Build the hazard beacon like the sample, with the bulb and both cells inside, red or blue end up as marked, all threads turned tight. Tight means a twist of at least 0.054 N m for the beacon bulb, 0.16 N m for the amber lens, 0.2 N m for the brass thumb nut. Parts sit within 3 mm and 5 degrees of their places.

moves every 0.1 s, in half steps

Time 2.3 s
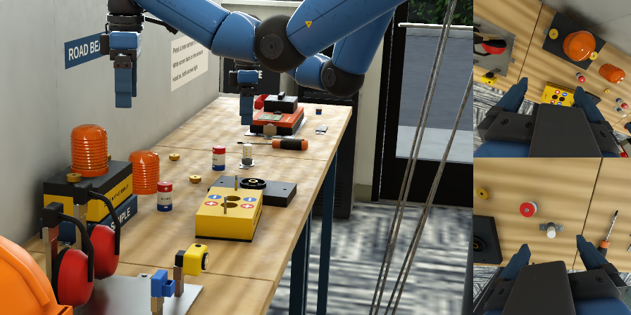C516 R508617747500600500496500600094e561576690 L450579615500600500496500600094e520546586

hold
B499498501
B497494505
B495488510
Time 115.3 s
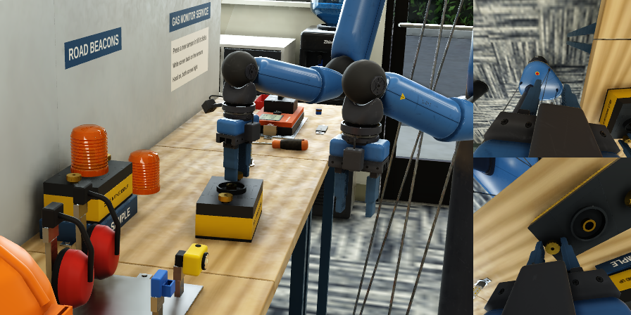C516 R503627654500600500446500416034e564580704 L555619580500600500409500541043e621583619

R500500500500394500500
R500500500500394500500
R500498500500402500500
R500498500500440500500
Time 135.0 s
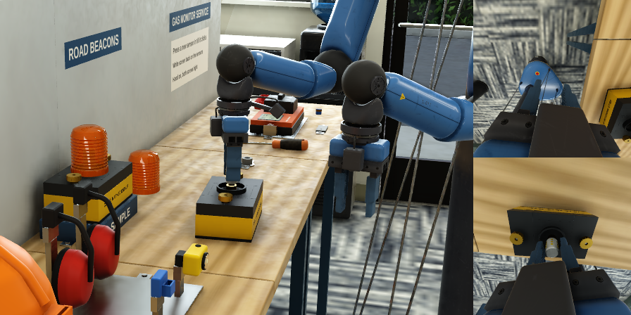C516 R501621635500600500478500598033e556575692 L555619580500600500409500541043e621583619

R500500500500394500500
R500500500500396500500
R500498500500396500500
R500498500500396500500
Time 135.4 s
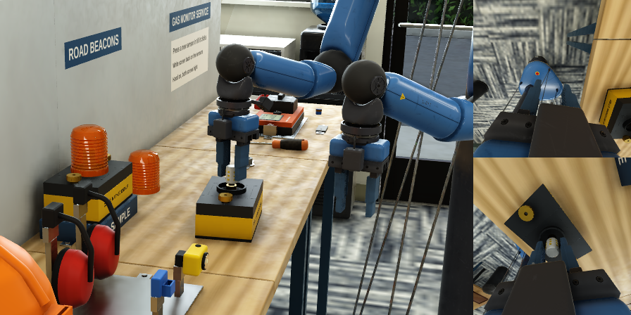C516 R500621635500600500414500552033e556575692 L555619580500600500409500541043e621583619

R500500500500396500500
R502500501500396500500
R500498500500396500500
R500498500500394500500
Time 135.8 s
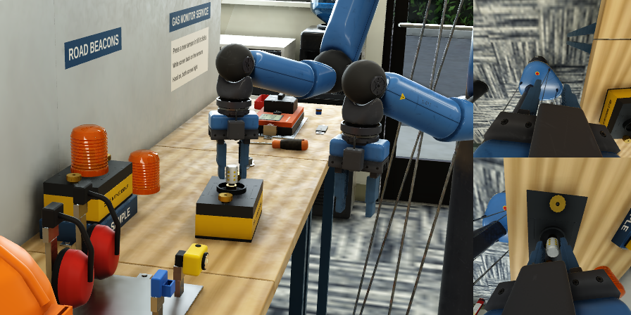C516 R501621635500600500401500485033e555575692 L555619580500600500409500541043e621583619

R500500500500394500500
R500500500499396502500
R500498500499396502500
R502498501500396500500
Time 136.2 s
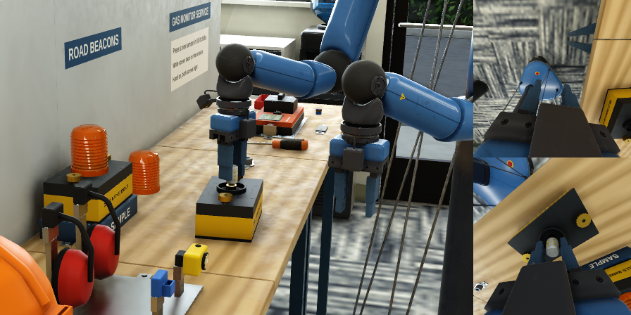C516 R500621635500600500451500413033e556575692 L555619580500600500409500541043e621583619

R500500500500402500500
R500500500500440500500
R500500500500480500500
hold
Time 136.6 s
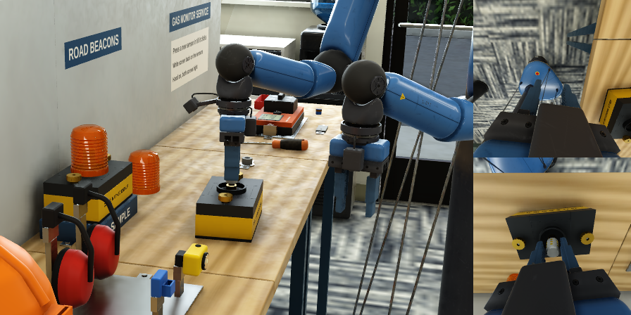C516 R501621635500600500496500400033e555575692 L555619580500600500409500541043e621583619

R500498500500500500496
hold
hold
hold
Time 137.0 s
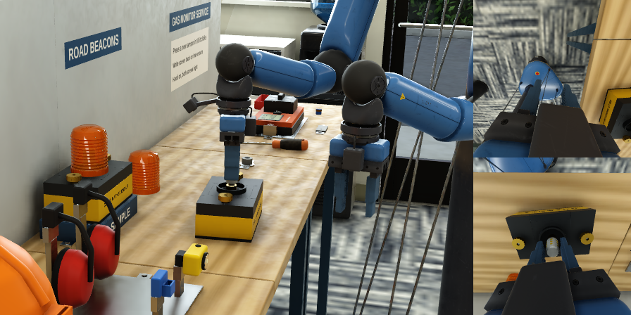C516 R500621635500600500496500400032e555575692 L555619580500600500409500541043e621583619

hold
R500500500500500500496
hold
R502500501500500500496
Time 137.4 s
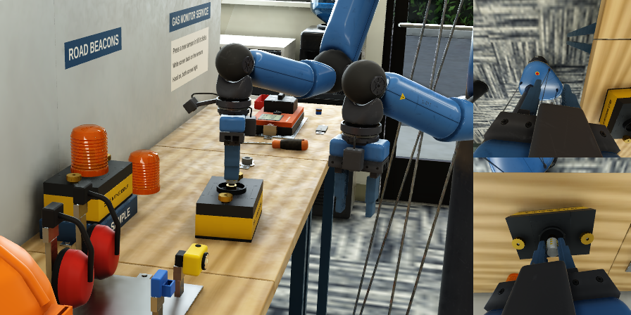C516 R500621635500600500496500400025e555575692 L555619580500600500409500541043e621583619

hold
R502500501500500500496
hold
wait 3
R502500501500546500500
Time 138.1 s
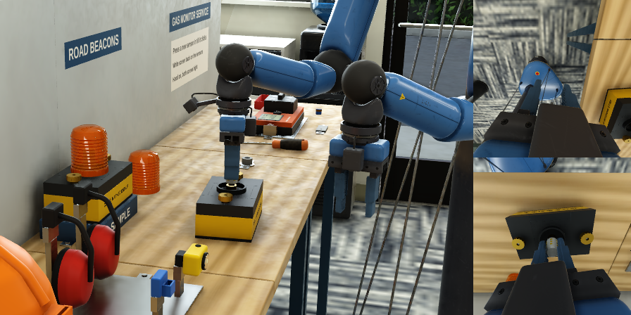C516 R500621635500600500491500400023e555575692 L555619580500600500409500541043e621583619

R502500501500590500500
R502500501500602500500
R502500501500604500500
R502500501500606500500
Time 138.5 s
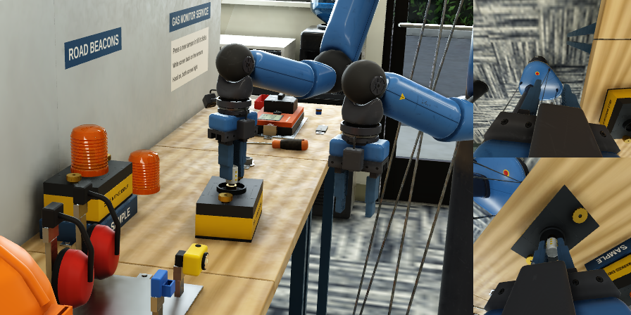C516 R500621635500600500423500436023e556575692 L555619580500600500409500541043e621583619

R502500501500604500500
R502500501500604500500
R502500501500606500500
R502500501500606500500
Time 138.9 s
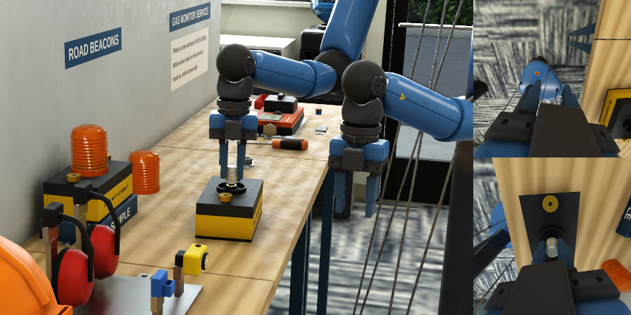C516 R500621635500600500401500511023e556575692 L555619580500600500409500541043e621583619

R502500501500604500500
R502500501500604500500
R502500501501604498500
R502500501501604498500
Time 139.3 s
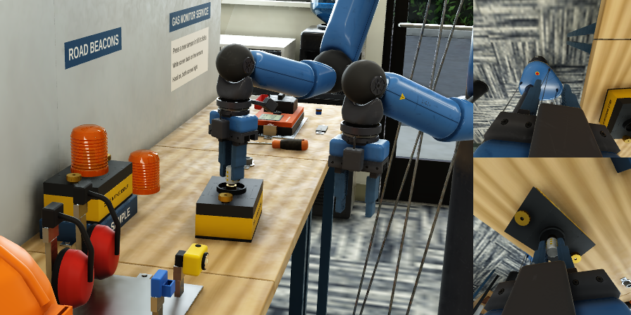C516 R500621635500600500438500579023e556575692 L555619580500600500409500541043e621583619

R502500501500604500500
R502500501500606500500
R502500501500606500500
R502500501500604500500
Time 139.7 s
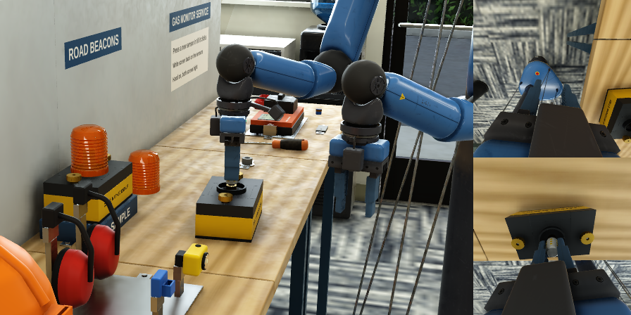C516 R500621635500600500514500599023e556575692 L555619580500600500409500541043e621583619

R502500501500604500500
R502500501500604500500
R502500501500604500500
R502500501500606500500
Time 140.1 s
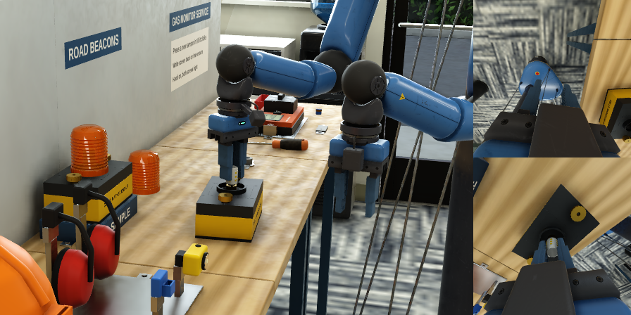C516 R500622635500600500581500559023e556575692 L555619580500600500409500541043e621583619

R502500501500606500500
R502500501500604500500
R502500501500604500500
R502500501500604500500
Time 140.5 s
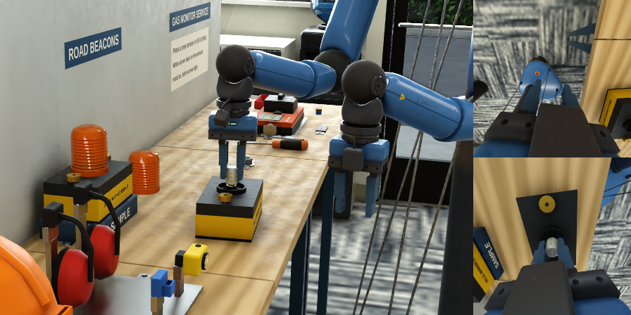C516 R500622635500600500599500483023e556575692 L555619580500600500409500541043e621583619

R502500501500598500510
R502500501500560500500
R502500501500520500500
hold
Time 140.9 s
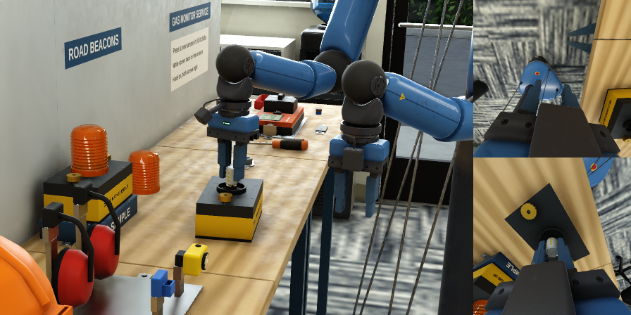C516 R501622635500600500586500448028e556575692 L555619580500600500409500541043e621583619

hold
hold
R498498499500492500500
R498498499500454500500
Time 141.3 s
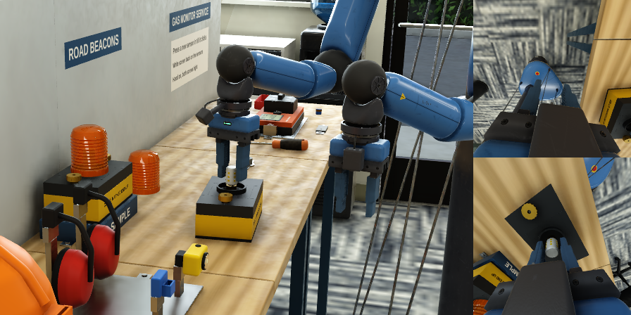C516 R501622635500600500589500455033e556575692 L555619580500600500409500541043e621583619

R500500500500414500500
R500500500500396500500
R500500500500390500500
R500498500500390500500
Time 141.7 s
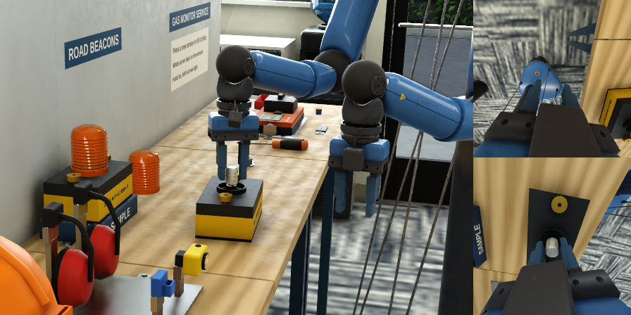C516 R501622635500600500598500522033e556575692 L555619580500600500409500541043e621583619

R500498500500392500500
R500500500500392500500
R500500500500392500500
R499500502500392500500
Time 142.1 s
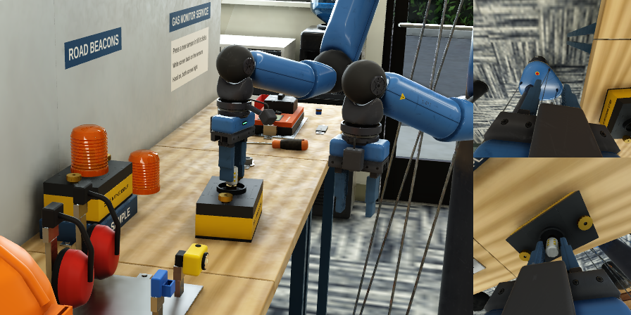C516 R500622635500600500541500591033e556575692 L555619580500600500409500541043e621583619

R500500500500392500500
R502500501500392500500
R502498501500390500500
R500498500500390500500
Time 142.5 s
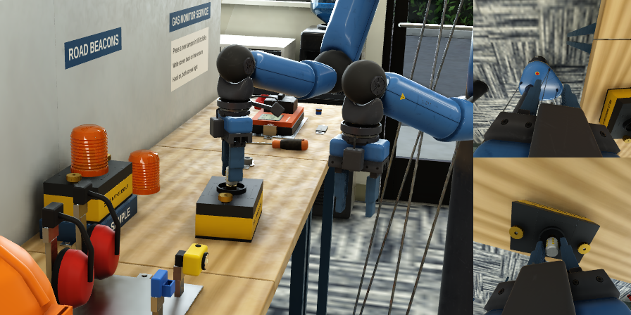C516 R501622635500600500469500595033e556575692 L555619580500600500409500541043e621583619

R500500500500392500500
R500500500500392500500
R500500500500392500500
R500500500500392500500
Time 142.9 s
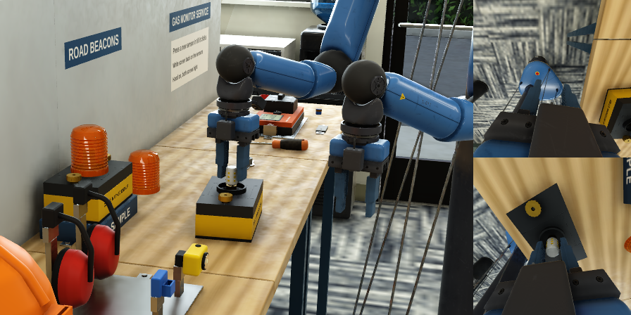C516 R501622635500600500409500542033e556575692 L555619580500600500409500541043e621583619

R500500500502390501500
R500498500502390501500
R500498500500392500500
R500500500500392500500
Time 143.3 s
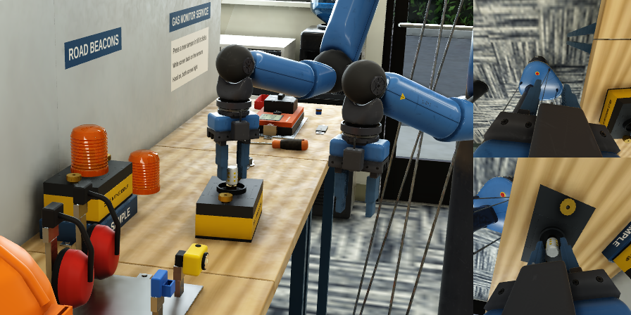C516 R500622635500600500413500451033e555575692 L555619580500600500409500541043e621583619

R502500501500392500500
R502500501500392500500
R500500500500392500500
R500498500500390500500
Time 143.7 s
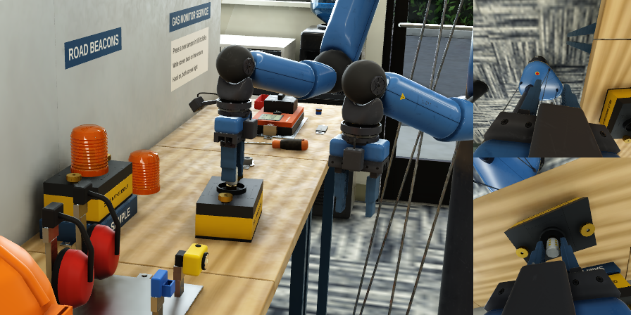C516 R501622635500600500477500403033e556575692 L555619580500600500409500541043e621583619

R500498500500390500500
R500500500500392500500
R500500500500400500500
R500500500500438500500
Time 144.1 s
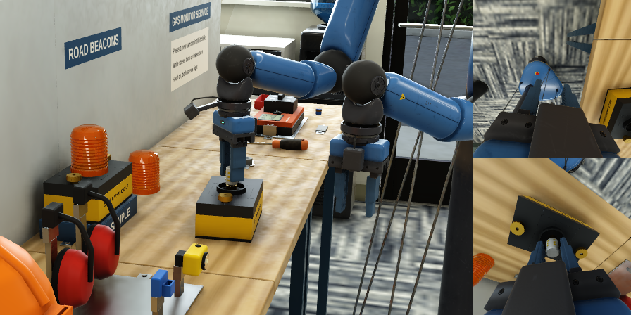C516 R501622635500600500550500414033e556575692 L555619580500600500409500541043e621583619

R500498500500478500500
hold
R500500500500500500496
hold
hold
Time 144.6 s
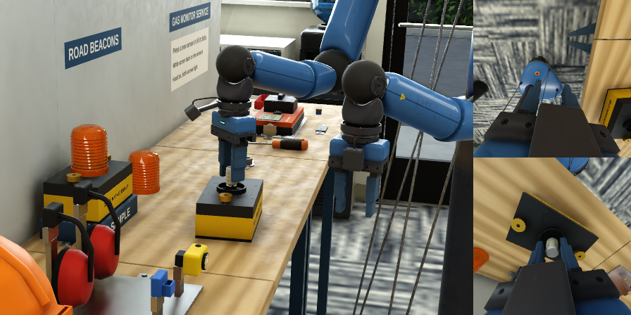C516 R501622635500600500554500416033e555575692 L555619580500600500409500541043e621583619

hold
R500498500500502500496
hold
R500500500500500500496
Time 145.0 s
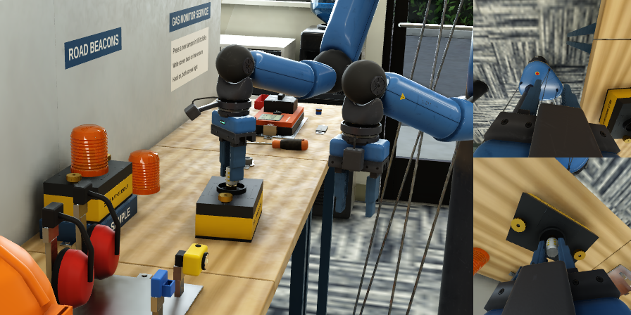C516 R500622635500600500554500416025e555575692 L555619580500600500409500541043e621583619

hold
R502500501500500500496
hold
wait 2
R502500501500544500500
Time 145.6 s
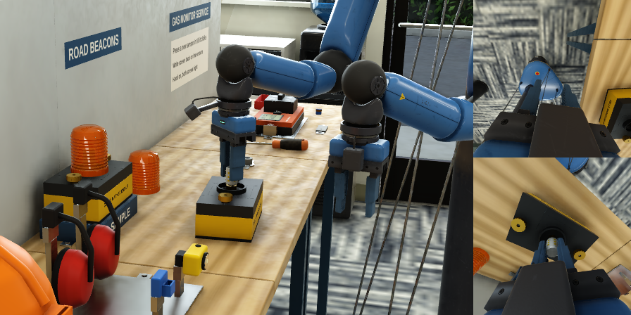C516 R500622635500600500554500416023e556575692 L555619580500600500409500541043e621583619

R502500501500588500500
R502500501500604500500
R502502501500606500500
R500502500500604500500
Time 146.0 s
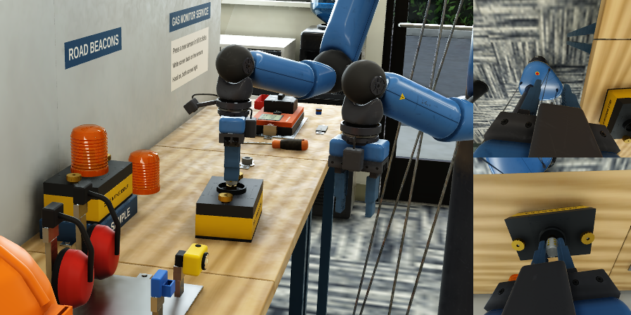C516 R500622635500600500493500400023e555575692 L555619580500600500409500541043e621583619

R500502500500604500500
R500502500500606500500
R500502500500604500500
R500502500500604500500
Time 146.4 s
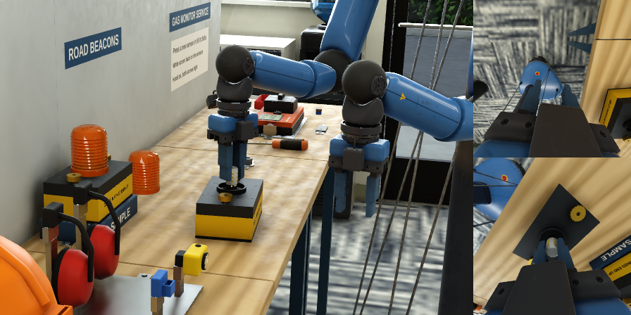C516 R500622635500600500424500435023e555575692 L555619580500600500409500541043e621583619

R500502500500606500500
R502502501500604500500
R502502501500604500500
R500502500500604500500
